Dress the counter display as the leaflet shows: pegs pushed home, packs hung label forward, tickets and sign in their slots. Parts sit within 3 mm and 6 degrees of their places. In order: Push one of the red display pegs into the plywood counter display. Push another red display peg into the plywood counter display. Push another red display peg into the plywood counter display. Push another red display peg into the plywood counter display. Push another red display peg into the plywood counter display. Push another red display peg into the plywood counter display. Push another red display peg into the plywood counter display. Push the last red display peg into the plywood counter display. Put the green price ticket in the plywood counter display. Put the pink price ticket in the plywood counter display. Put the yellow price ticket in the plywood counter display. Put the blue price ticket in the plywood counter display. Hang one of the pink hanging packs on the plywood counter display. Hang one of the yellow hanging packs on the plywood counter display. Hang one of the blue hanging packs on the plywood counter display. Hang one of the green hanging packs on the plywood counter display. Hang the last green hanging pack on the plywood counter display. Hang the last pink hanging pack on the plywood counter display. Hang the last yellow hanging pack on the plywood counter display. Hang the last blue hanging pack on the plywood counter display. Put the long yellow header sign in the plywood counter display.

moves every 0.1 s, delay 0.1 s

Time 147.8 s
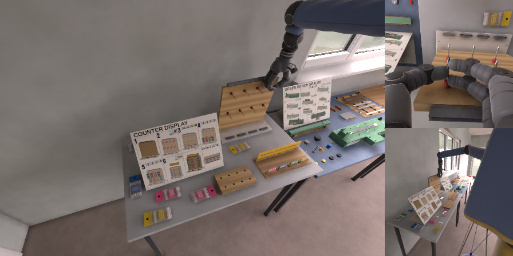C545 R613630457499600502405499470000t500488659i515509660m485509660e637524350

Rt500495500i500505500m500505500
Rt500492500i500510500m500509500
Ri500510500m500512501
Ri500506500m500512502
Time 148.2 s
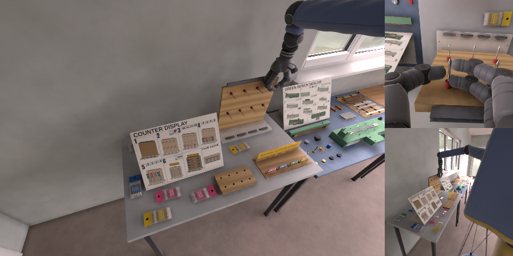C545 R613630457499600502405499470012t500481659i515517660m485515659e637524350

Rm500510502
Rm500502501
Rm500498500
Rm500496500
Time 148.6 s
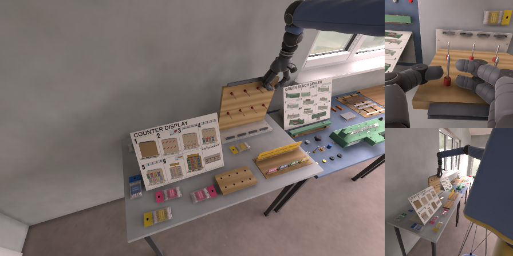C545 R613630457499600502405499470019t500479659i515519660m485522660e637524349

R500495497
R499491497
R499487497
R499486497
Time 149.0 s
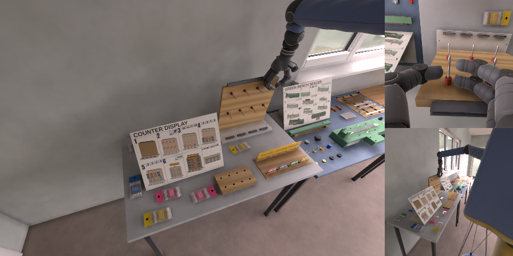C545 R613627457499600502405499470018t500479659i515519660m485519660e637522349

R499485493
R500485486e505492494
R497488474500500499500e514491486
R489496459e521488479
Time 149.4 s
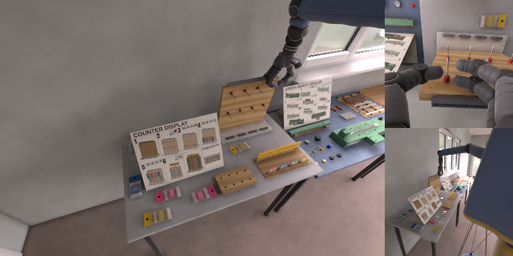C545 R613622451499600503405500470018t500479659i515519660m485519660e642518344

R480507452e522492479
R473516452
R468525456499499501500
R465531461
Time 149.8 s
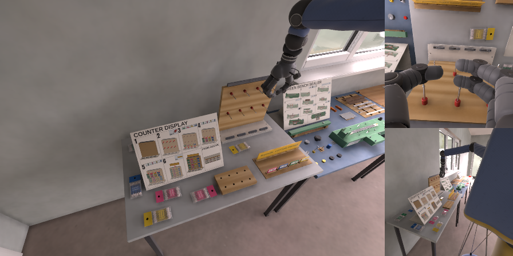C545 R603629432500600503405501470018t500479659i515519660m485519660e652517336

R462535465498500500500
R461537468e496515509
R461536470499499501500
R464536467
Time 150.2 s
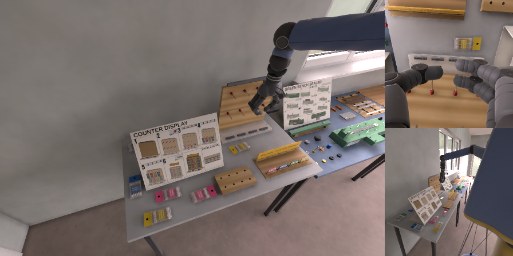C545 R587645418501600501405501469018t500479659i515519660m485519660e651523338

R467535463
R470534459
R475530455499500501500
R481525452
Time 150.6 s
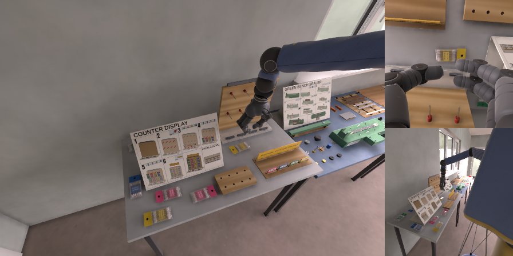C545 R574661401500600501405501469018t500479659i515519660m485519660e652532340

R488519454
R496511460
R501504471
R501501486
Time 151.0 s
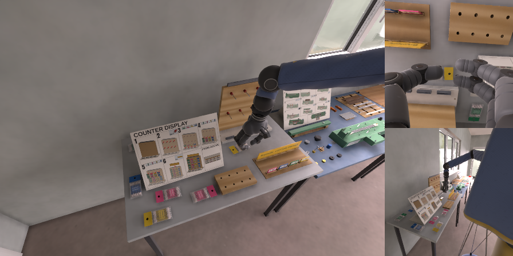C545 R571667385500600501405500469018t500479659i515519660m485519660e657537336

hold
hold
hold
hold
